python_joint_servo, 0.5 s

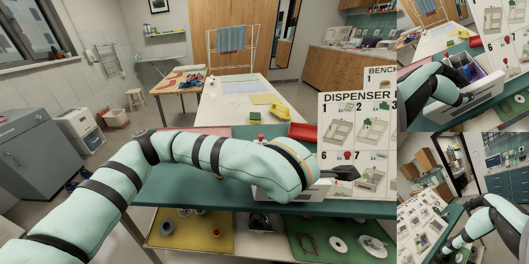R joints -33 54 100 141 -118 86 -105, 297 -468 292, 83 39 -38, 42 -91 -1, 81, tips 13 -10 103, 18 89 104, 3 90 105. L joints 95 37 -62 117 88 -118 164, 503 -42 110, 14 -44 -89, -94 -35 2, 11, tips 13 -26 104, 20 -50 105, 5 -51 105. Torso joints 156. Base. Head 25 21. Camera 207 38 437, 73 40 -55, 42 -90 -11
right.servo_j([-0.574, 0.941, 1.748, 2.454, -2.058, 1.494, -1.833])
right.gripper.move(0.081)
right.move_thumb(0.013, -0.010, 0.103)
right.move_index(0.018, 0.089, 0.104)
right.move_middle(0.003, 0.090, 0.105)
left.servo_j([1.660, 0.639, -1.074, 2.047, 1.528, -2.062, 2.855])
left.gripper.move(0.011)
left.move_thumb(0.013, -0.026, 0.104)
left.move_index(0.020, -0.050, 0.105)
left.move_middle(0.005, -0.051, 0.105)
torso.move(0.156)
base.move(0.000, 0.000, 0.000)
head.move(0.444, 0.369)

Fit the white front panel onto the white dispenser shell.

left.servo_j([1.657, 0.645, -1.070, 2.049, 1.528, -2.059, 2.848])
left.gripper.move(0.000)
left.move_thumb(0.015, -0.037, 0.101)
left.move_index(0.019, -0.043, 0.103)
left.move_middle(0.005, -0.047, 0.104)
head.move(0.441, 0.369)
